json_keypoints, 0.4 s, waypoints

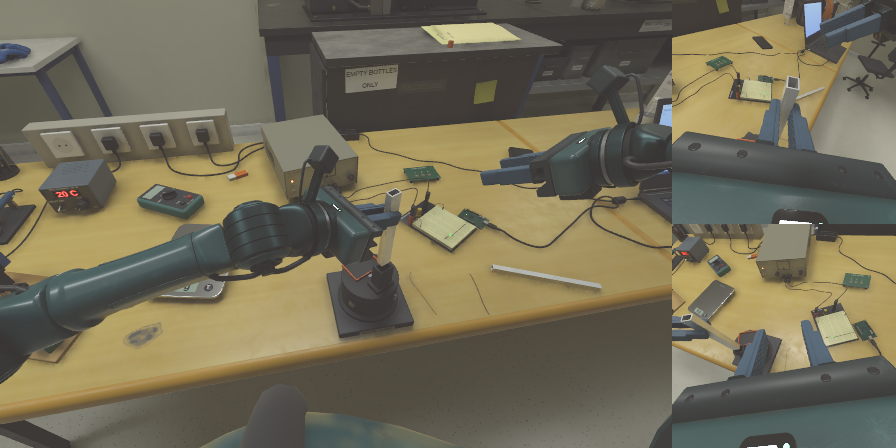R 470 -313 1073, 71 41 -57, 50 -86 0, 43. L 451 -141 1026, 42 -84 -33, -89 -45 1, 12. Base. Head -9 43. Camera 111 -12 1339, 72 -11 -68, -15 -99 0
{"right": {"points": [384.5, -363.1, 1141.2, 454.0, -286.2, 1073.0, 485.6, -340.5, 1073.1]}, "left": {"points": [400.1, -39.4, 1065.7, 436.4, -147.8, 1026.1, 464.7, -133.7, 1025.9]}, "base": [0.0, 0.0, 0.000], "head": [-0.150, 0.752]}

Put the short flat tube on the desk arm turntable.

{"right": {"points": [384.3, -362.8, 1141.2, 453.8, -285.9, 1073.1, 485.5, -340.2, 1073.1]}, "left": {"points": [398.9, -40.7, 1060.7, 441.3, -146.2, 1021.1, 459.2, -137.1, 1021.0]}, "base": [-0.1, -0.1, 0.000], "head": [-0.148, 0.752]}
